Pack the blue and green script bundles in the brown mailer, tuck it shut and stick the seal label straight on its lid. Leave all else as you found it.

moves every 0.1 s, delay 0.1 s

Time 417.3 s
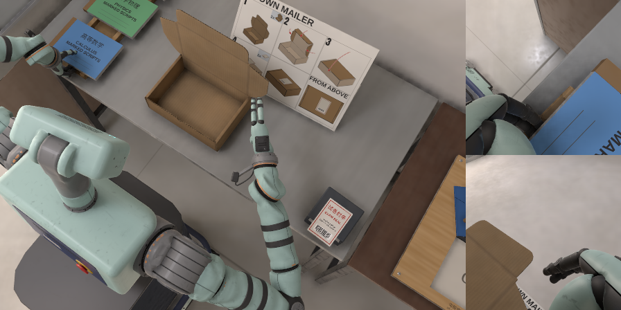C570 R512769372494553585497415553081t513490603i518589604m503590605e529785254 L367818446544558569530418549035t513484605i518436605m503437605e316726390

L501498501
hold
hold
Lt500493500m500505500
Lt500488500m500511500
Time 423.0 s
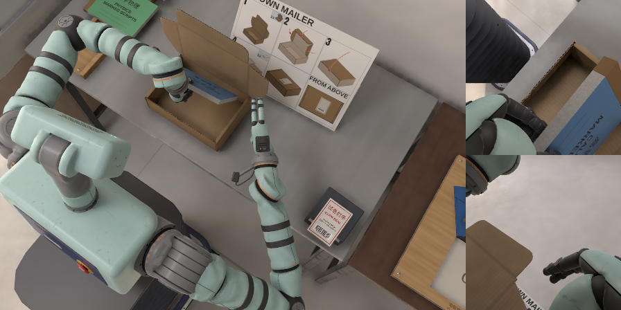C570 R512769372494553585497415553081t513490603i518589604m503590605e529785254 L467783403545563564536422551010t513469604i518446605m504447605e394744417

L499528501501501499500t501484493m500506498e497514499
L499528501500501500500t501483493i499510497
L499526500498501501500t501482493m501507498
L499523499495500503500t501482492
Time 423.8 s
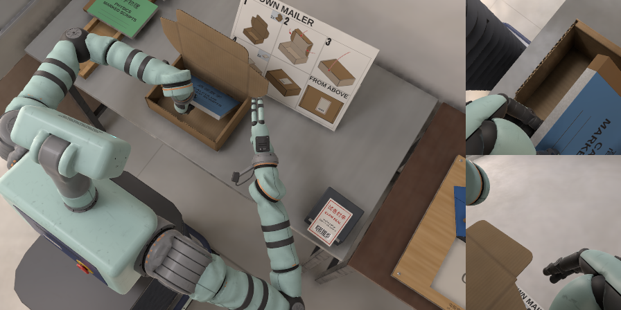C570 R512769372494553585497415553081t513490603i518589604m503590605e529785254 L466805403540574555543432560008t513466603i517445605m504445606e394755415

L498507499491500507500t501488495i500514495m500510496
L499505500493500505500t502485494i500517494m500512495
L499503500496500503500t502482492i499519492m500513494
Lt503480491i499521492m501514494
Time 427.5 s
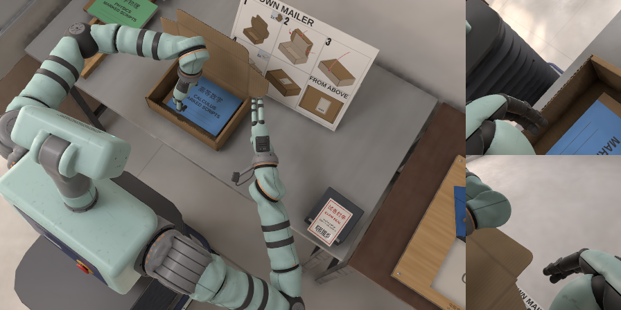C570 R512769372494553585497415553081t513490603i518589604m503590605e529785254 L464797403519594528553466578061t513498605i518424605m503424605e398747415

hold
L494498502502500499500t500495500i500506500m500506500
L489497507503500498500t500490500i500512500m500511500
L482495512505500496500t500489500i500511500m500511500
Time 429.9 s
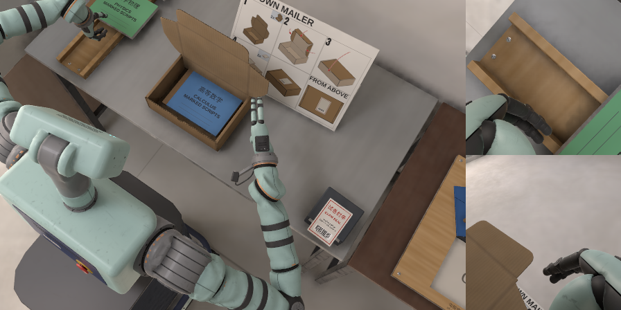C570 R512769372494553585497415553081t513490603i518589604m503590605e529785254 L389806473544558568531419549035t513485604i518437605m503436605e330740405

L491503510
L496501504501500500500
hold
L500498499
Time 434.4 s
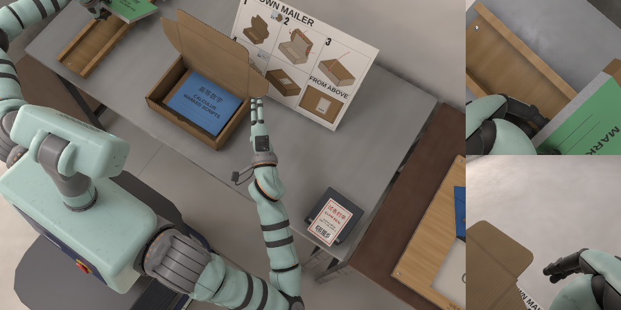C570 R512769373494553585497415553081t513490603i518589604m503590605e529785254 L395799487543560568532420550008t514469602i522449603m504448603e341742412

L502463480498501501500
L501468470498501501500t505470484i494515494m500510497
L501474460t506473487i494511496m500509497
L501478453499501501500t506477490i495509497m500507498
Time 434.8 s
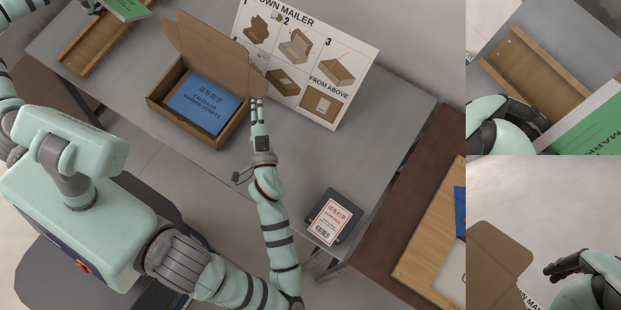C570 R512769373494553585497415553081t513490603i518589604m503590605e529785254 L396785474543562566534422552008t513470603i520450604m503448604e334733408

L500480450t505480491i497509497m501506498
L502482450498501500500t503483493i498508497m501504499
L508484453t501486494i499508497m501503499
L515487456t500487495i500508497m500502499
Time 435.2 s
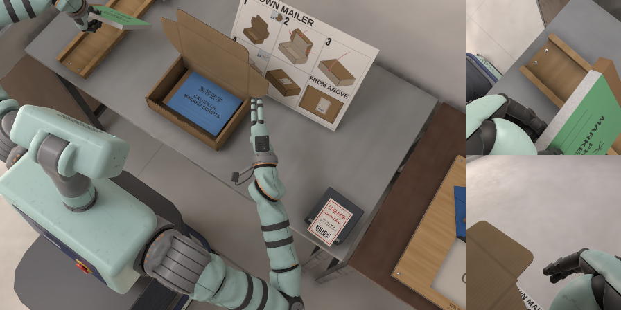C570 R512769372494553585497415553081t513490603i518589604m503590605e529785254 L397778453543564564535423553009t516469603i517447605m504449605e327725401

L524490460t500485494i500509497m500503499
L533493464t500481491i500512496m500505498
L539496467t501478489i499514495m501506497
L542498469t501477489i499515495
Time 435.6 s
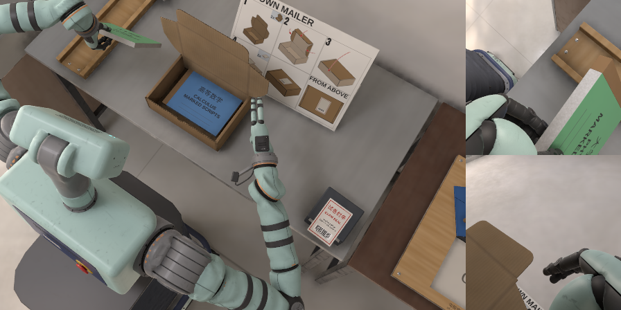C570 R512769372494553585497415553081t513490603i518589604m503590605e529785254 L411776437543564564535423553009t515469603i517447604m503448605e333728406

L544498469t501475488i499517494m500508497
L544498468t501474486i500518493m500509497
L543498468t501475487
L543498469500501500500t500478489i501516494m501508497
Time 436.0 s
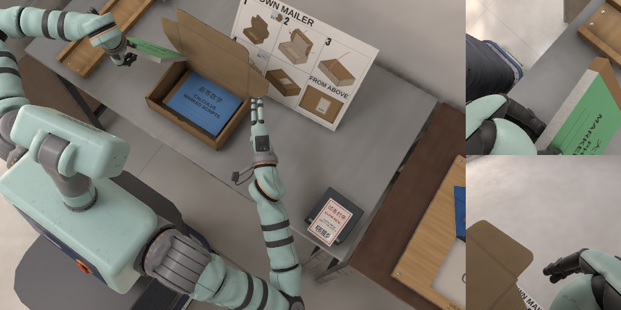C570 R512769372494553585497415553081t513490603i518589604m503590605e529785254 L430776424542564564535423553008t515468603i517447605m503448605e352734416

L543498470t500480491i500515495m501507498
L543499470t499482492i500513496m500506498
L543500471500500499500t499484493i499512496m500506498
L542501473t499486494i499510497m500505498
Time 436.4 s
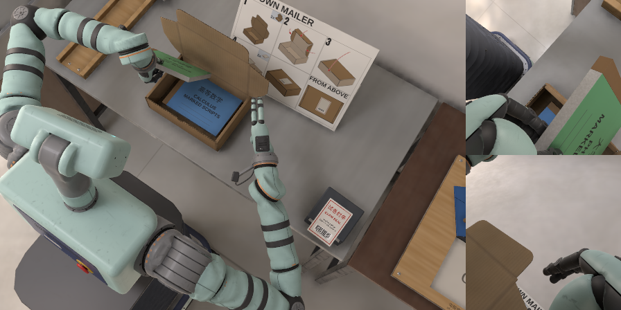C570 R512769372494553585497415553081t513490603i518589604m503590605e529785254 L450776412542565564536424554009t515469603i518447605m504448605e376736420

L538502476t499487495i499509497
L532502479t499488495m500504498
L523501485t499487495i500508498
L514499491t499485494i500509497
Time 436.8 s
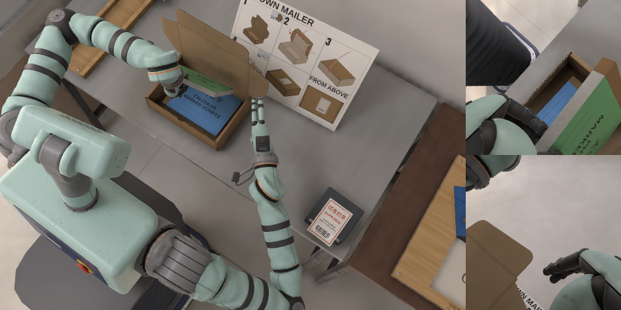C570 R512769372494553585497415553081t513490603i518589604m503590605e529785254 L465778403542565564536424554010t514470604i517447605m503448605e394737418

L506498495t500482492i500511496m500506498
L500498498t500481492i500512496
L498498500t500480491i500512496
Lm501507498
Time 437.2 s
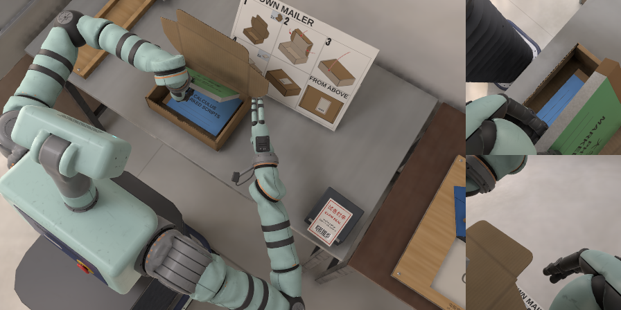C570 R512769372494553585497415553081t513490603i518589604m503590605e529785254 L467778402543564564536424554009t514469604i517447605m503448605e396738417

hold
hold
L498498500t501481492i499511497
Lt500483493m500506498
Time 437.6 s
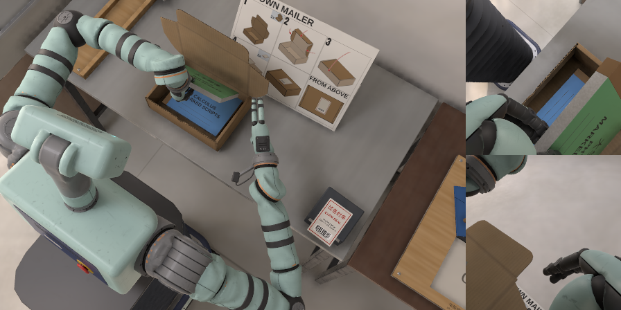C570 R512769372494553585497415553081t513490603i518589604m503590605e529785254 L467778402543564563536424554009t514469604i517447605m504447605e395738417

Lt500484493i500510497
L498498499t500486494i500509497
Lt500487495i500508497m500505498
Lt500488495i500507498
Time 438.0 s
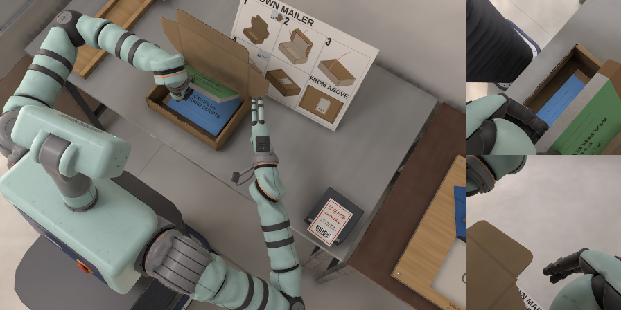C570 R512769372494553585497415553081t513490603i518589604m503590605e529785254 L467778402543564563536424554010t513470604i517447605m504447605e395738417

L498500500m500504498
L498504500501501499500t500486494m500505498
L497510500502502499500t500484493i499510497m500506498
L497516500502502499500t501481492i499512496m500507497
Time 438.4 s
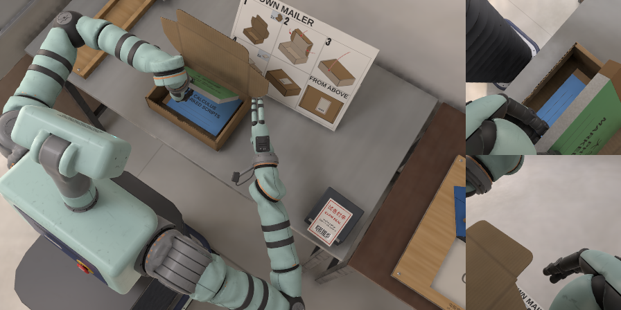C570 R512769372494553585497415553081t513490603i518589604m503590605e529785254 L467781402544563564536423552010t513469603i518447605m503447605e394739417

L497522500501502499500
L498528500
L499529501499501500500
L498526500496501502500
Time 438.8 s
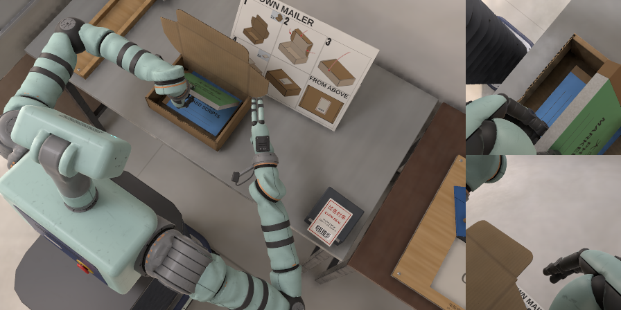C570 R512769372494553585497415553081t513490603i518589604m503590605e529785254 L467794403545564563537423552009t514469603i517447605m503447605e393747417

L498522499493500505500
L498517498490500507500t501483493i500510497m501507498
L499513498489500508500
L499510499490500508500t501486494i500512496m501509496
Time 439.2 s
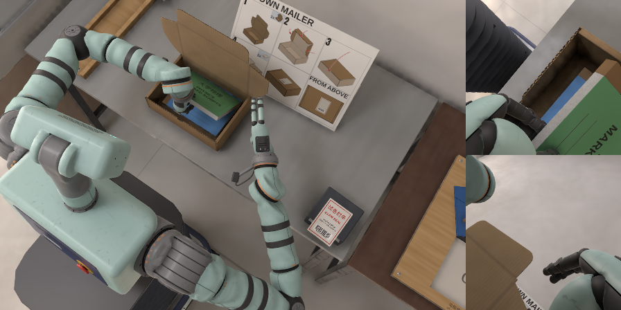C570 R512769372494553585497415553081t513490603i518589604m503590605e529785254 L466803402538576553544435561008t513466602i518445606m503445607e394752416

L498508499491500506500t501488495
L498505500493500504500t501490496i499514495
L499503500496500503500t502488495i499517494m500512494
Lt503483493i499520493m500514494
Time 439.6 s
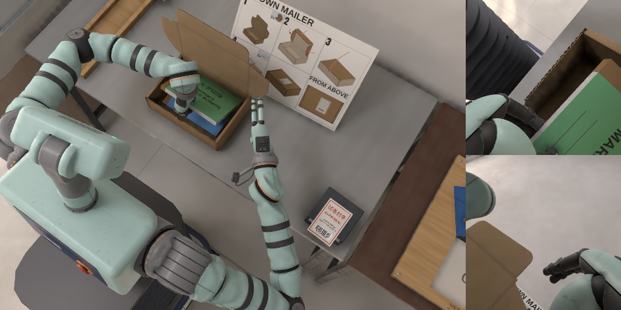C570 R512769372494553585497415553081t513490603i518589604m503590605e529785254 L466806401533583545548444567008t512466601i518444606m503445607e396753415

L499500501t504479490i499523491m500515493
Lt504477488i499524490m501516492
Lt504478489i500523490
L500501501498500501500t503487495i501513496m501509496
L500501502497500502500t500499500i500501500m500501500
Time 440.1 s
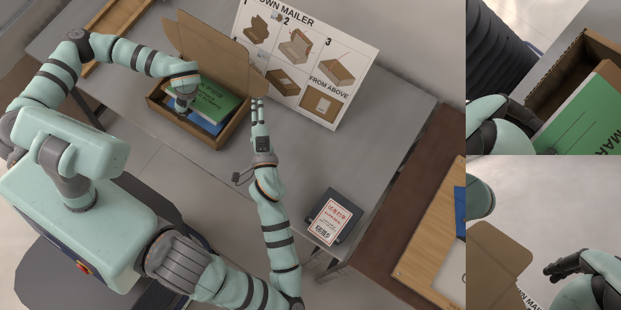C570 R512769372494553585497415553081t513490603i518589604m503590605e529785254 L466806401533583545548444568008t512465601i517444606m503445607e396753415

L500501503497500503500t500501500i499500500m499499500
L500503502497500503500t500503501i499500500m499499500
L500504501495500504500t500502500i500500499m500499499
L499505501494500505500t500502500i500500499m500498499
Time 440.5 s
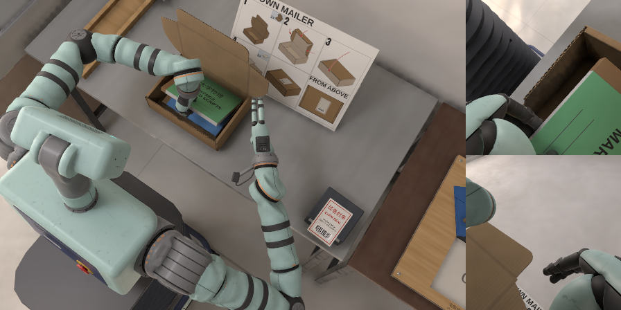C570 R512769372494553585497415553081t513490603i518589604m503590605e529785254 L466808402529587540551451571015t512468602i516439606m502442607e398754415

L499506501493501505500t500511501i501496499m501492498
L500507501492501506500t501521502i501491499m501488498
L501508501491500507500t502530501i502486499m501485499
L501509502491499506500t501523501i502483499m500487500
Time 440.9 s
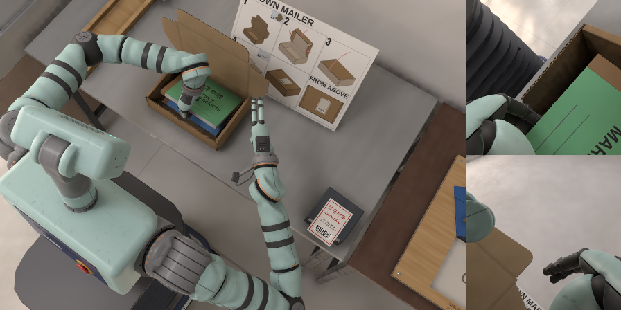C570 R512769372494553585497415553081t513490603i518589604m503590605e529785254 L466812402521593529555464575045t512488604i517428605m503431605e401755413

L500510502491498506500t500511500i501487499m500493500
L499510501492499505500t500502500i501493499m500497500
L499509500494499504500i500503501
L498507499497499503500i499507501
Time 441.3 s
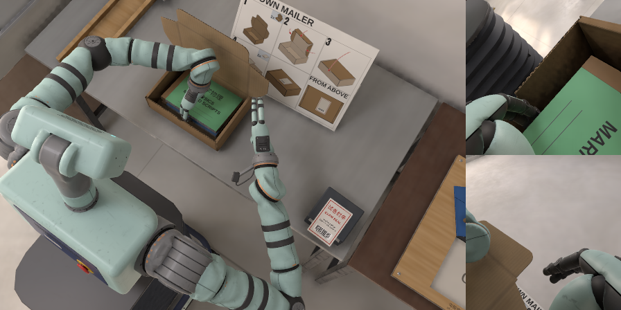C570 R512769372494553585497415553081t513490603i518589604m503590605e529785254 L466817402512598517556479580066t513498604i519417604m503423605e406757411

L497504498498499501500
L497501497499499500500
L497497498500499500500t500498501i500504501
L498494499m500502500
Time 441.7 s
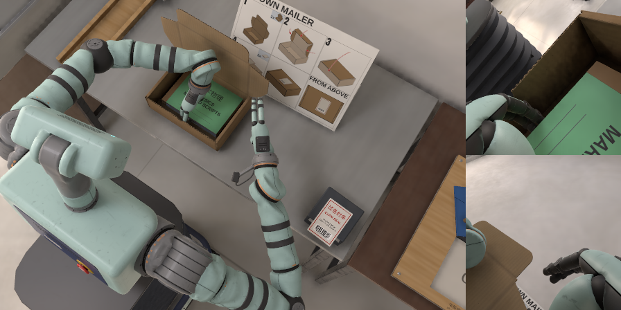C570 R512769372494553585497415553081t513490603i518589604m503590605e529785254 L466818402511598516555480581063t513498604i518423605m503423605e405758411

L499489500i500501500
L499483500501500499500
L497477500503500498500
L496472500504500497500
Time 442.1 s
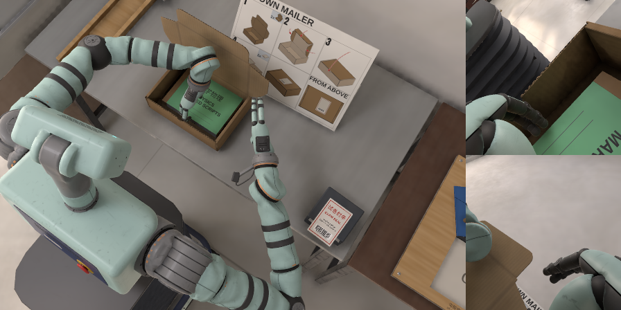C570 R512769372494553585497415553081t513490603i518589604m503590605e529785254 L466812402513597518555478581061t513497605i518424605m503424605e404754412

L496470502505500496500e492488506
L495472502506500496500
L495477501505500497500
L496483501504500498500
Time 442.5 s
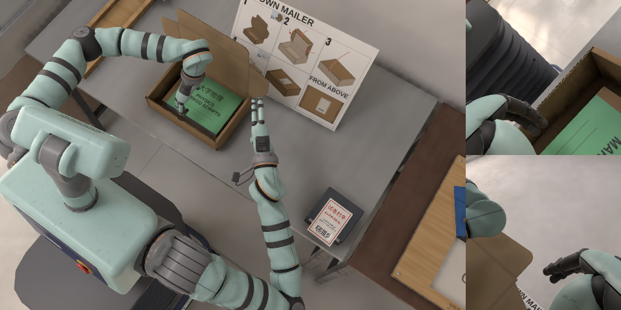C570 R512769372494553585497415553081t513490603i518589604m503590605e529785254 L464800403518595526553468579061t513497605i518424605m503424605e400749415

L497489501
hold
L499498500500500499500
hold
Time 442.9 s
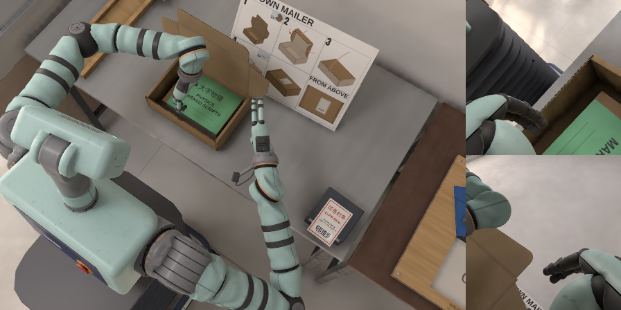C570 R512769372494553585497415553081t513490603i518589604m503590605e529785254 L464797403519594528553466578061t513497605i518424605m503424605e399747415

hold
R495497504 L494496503499500499500t500497500i500505500m500505500
R491494509500501500500 L488493507497501497500
R485490516501502500500 L481489514494501494500
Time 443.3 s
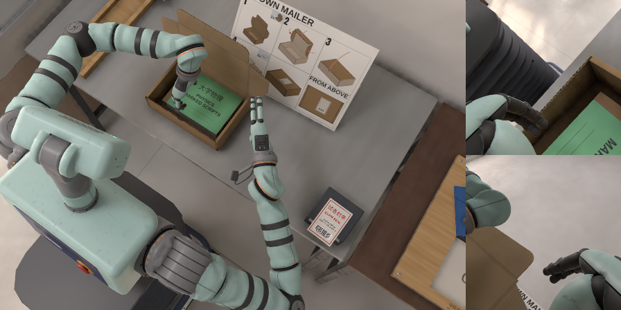C570 R510768374494553585497415553081t513490603i518589604m503590605e529787257 L462796405522594526552466578055t513496605i518428605m503427605e395747417

R479487524501502501500 L474485520491502491500t500497500
R474485531 L468481525489503488500i500503500m500502500
R471483534500501500500 L464479529488502486500t500487499i500510499m500505499
R469481535 L465479530488500484500t500501500i500501500m500501500
